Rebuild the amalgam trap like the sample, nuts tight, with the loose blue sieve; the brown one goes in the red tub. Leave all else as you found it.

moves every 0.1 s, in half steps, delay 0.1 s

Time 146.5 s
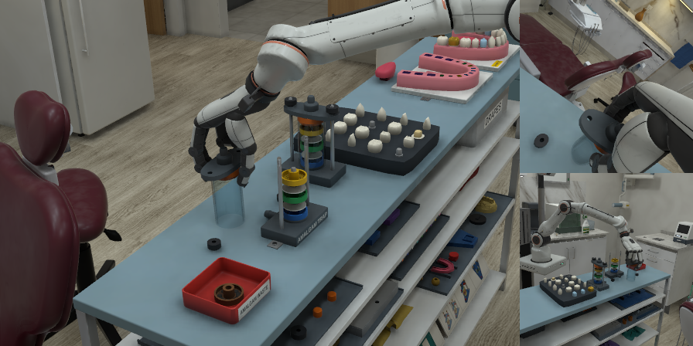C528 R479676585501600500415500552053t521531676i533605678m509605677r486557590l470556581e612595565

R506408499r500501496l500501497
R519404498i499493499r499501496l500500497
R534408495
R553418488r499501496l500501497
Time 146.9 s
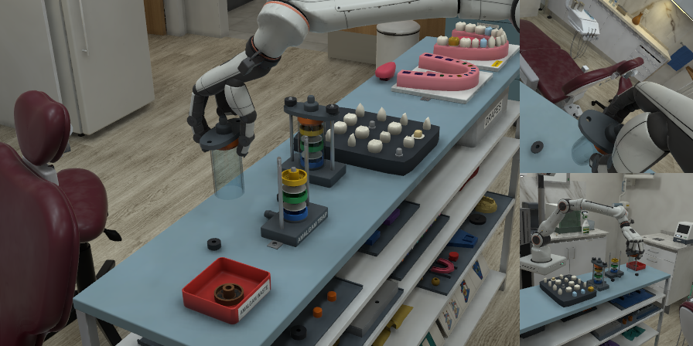C528 R481658585500600500415500552053t521530676i534603678m509604677r486558585l470558577e615593565

R571434484500502500500
R583448482
R589458481r500502498l500501498
R589468481
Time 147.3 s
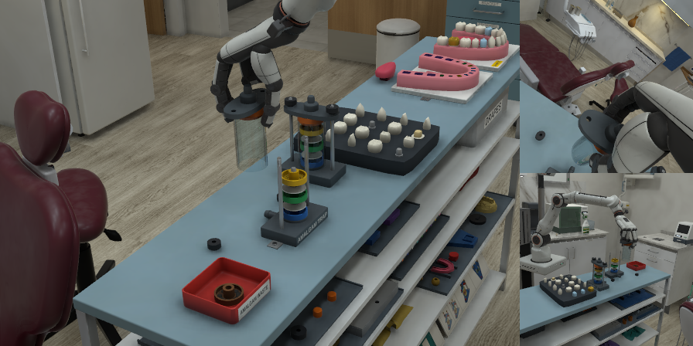C528 R494643582499600501415499553053t521530676i534604678m509604677r486558581l469559574e629583563

R583480482
R555504489
R525524495499502496500
R506522499
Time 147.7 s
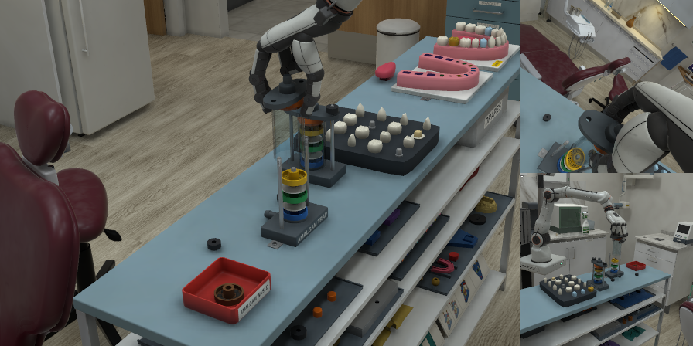C528 R511640578499600501415499553053t521530676i534603678m509604677r486560580l469559572e646577561

R502508500
Rm500494499r499502499
hold
hold
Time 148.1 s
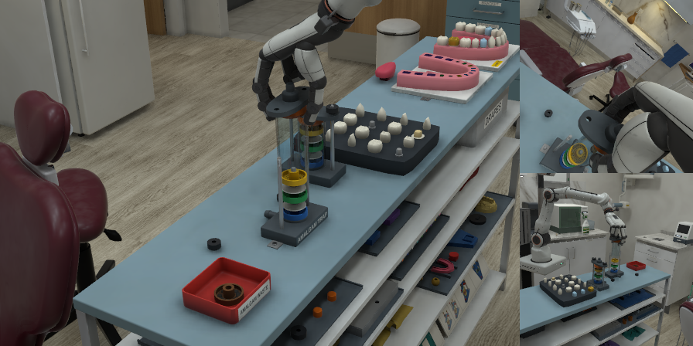C528 R512643578500600500416500554053t521530676i534604678m509604678r486561579l469559572e645577561

hold
R504496503
hold
hold
hold
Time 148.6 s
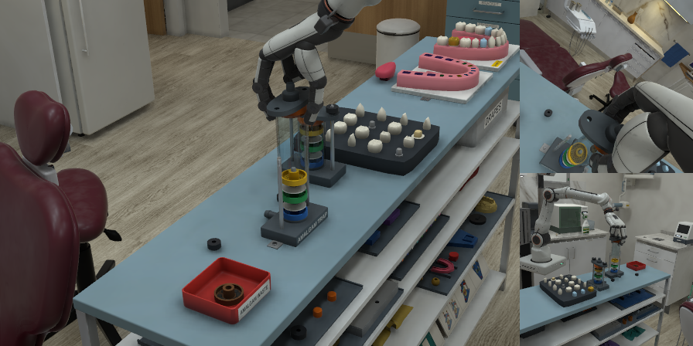C528 R512643579501600500416500554053t521530676i534604678m509604678r485561579l469559572e645577561

R504504501500500502500
R504512499500502502500
R504522499
R502526500
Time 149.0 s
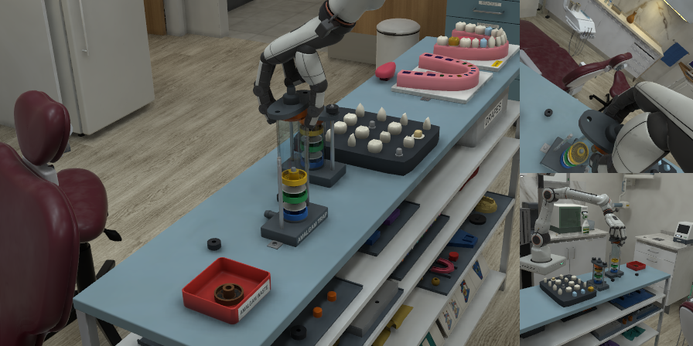C528 R512645578500600500416500554053t521530676i534604678m509604678r485561579l469559572e646577561

R504530501
R504534501
R504540501
R502544500
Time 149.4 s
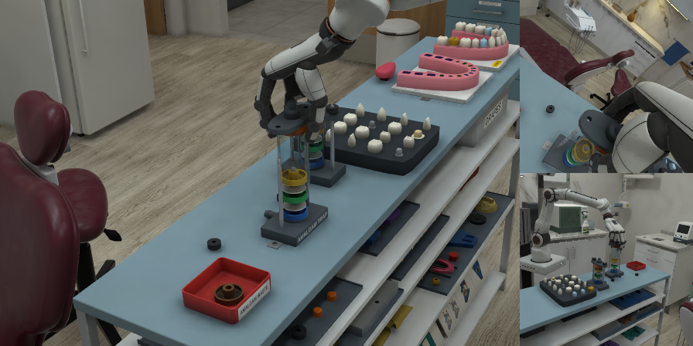C528 R512653578500600500416500554053t521530676i534604678m509604678r485561579l469559572e645577561

R502544500
R502540500
R504528501
R504520501500500502500
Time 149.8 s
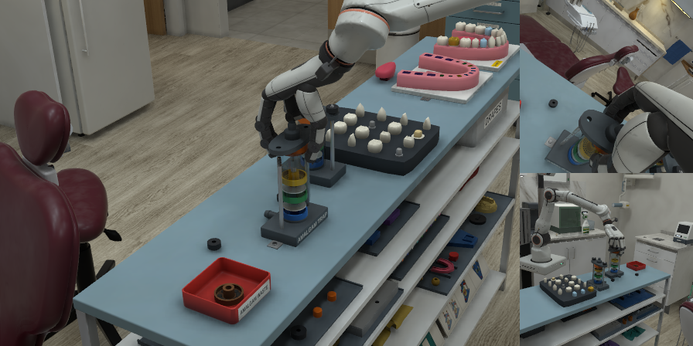C528 R512663578500600500416500554053t521530676i534604678m509604678r485561579l469559572e644577561

R504516503
R502514502
R502508500
hold
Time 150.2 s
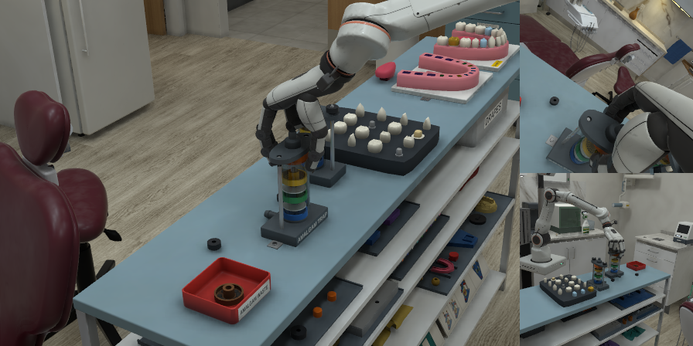C528 R512667578500600500416500554053t521530676i534604678m509604678r485561579l469559572e643577562

hold
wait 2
R502500500
R502502500
R504506501
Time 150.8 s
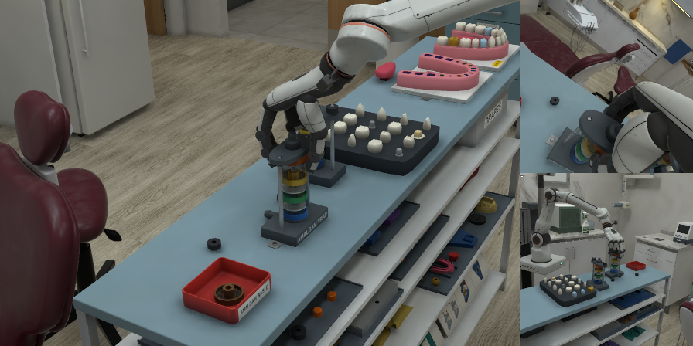C528 R512667578499600500416500554053t521530676i534604678m509604678r485561579l469559572e643578562

R504508501
R502512500
R502512500
R504510501
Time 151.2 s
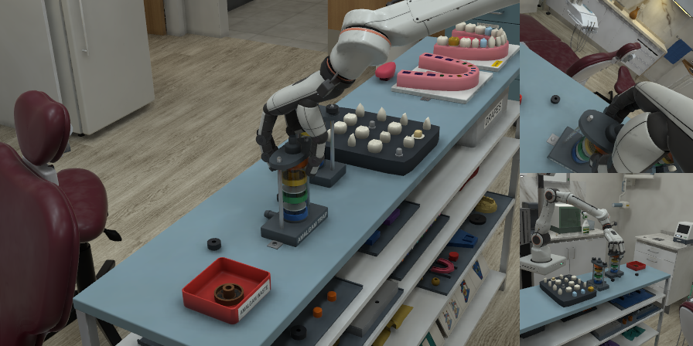C528 R512669578499600500416500554053t521530676i534604678m509604678r485561579l469559572e642578562

R504506501
hold
hold
Rt501510499i499495499m499495499
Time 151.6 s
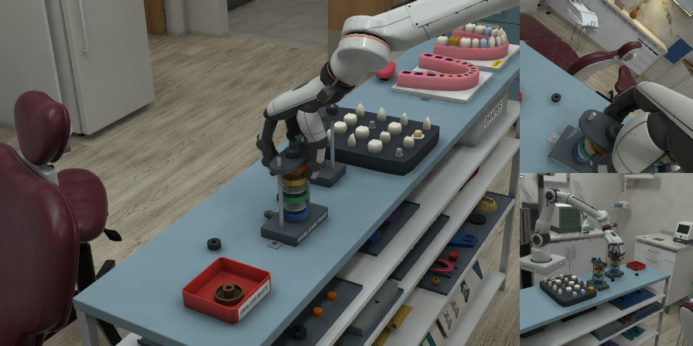C528 R512671578499600500416500554053t521530676i534604678m509604678r485561579l469559572e642578562

Rt500503500i500498500m500498500
Rt500499500i500501500m500501500
Rt500499500
Rt500499500i500502500m500502500
R502496502t500498500i500503500m500503500
R502476500t500494500i500506500m500506500r500499502l500499502
R502452500t500493500
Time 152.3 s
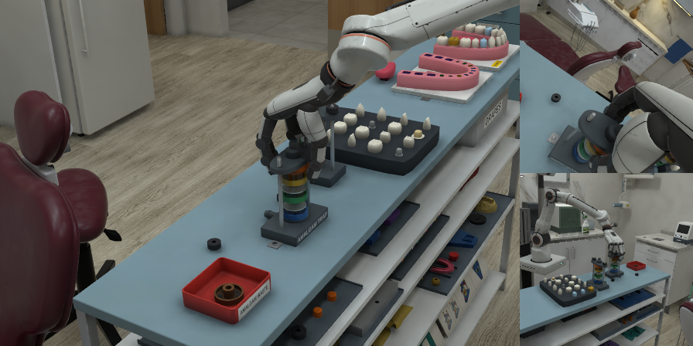C528 R512671578500600500416500554059t521526677i534607678m509607678r485561579l469559572e642578562

R502424500t500495500r500497508l501497507
R500410500500498500500t500498500r500498505l501499504
R487410495500496500500r500498509l502498508
R470424488500494498500r500499507l501499506
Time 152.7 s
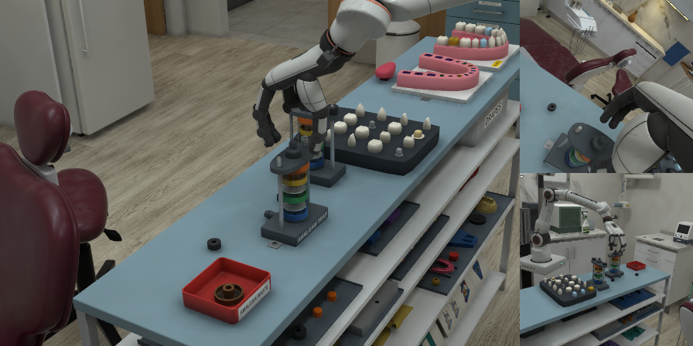C528 R511651578499600500415499553069t521521677i534611678m509612678r486558587l469557579e645577561

R444474476500488498500t500501500r500499507
R421516468500484500500r500500503
R413542464500482500500l501500501
R413542464500482500500
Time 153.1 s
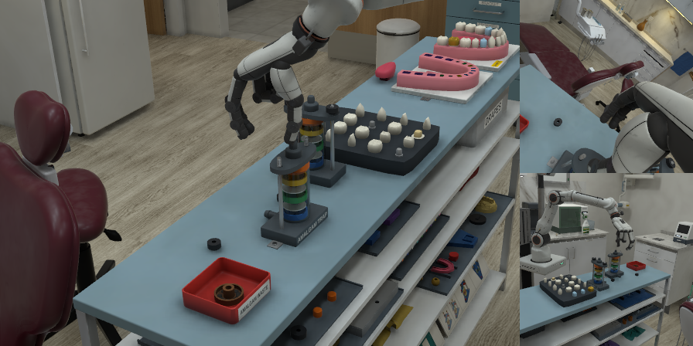C528 R495651571501600501410500544069t521521677i534611678m509612678r486557593l469556584e630583561

R415542465500484502500
R419544467499484504500
R430558472497486504500
R445574477500488502500
